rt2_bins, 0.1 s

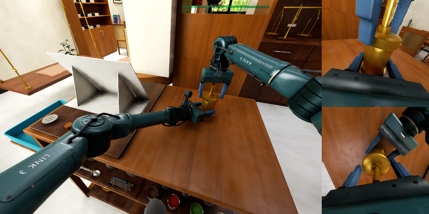R 614 -245 121, 1 0 -100, 14 99 0, 83. L 614 -242 50, 45 -88 -17, -89 -45 0, 62. Base. Camera 116 -3 441, 79 -3 -61, -3 -100 0

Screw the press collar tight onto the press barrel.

0 128 128 127 128 128 128 155 128 128 128 128 128 128 134 128 128 128
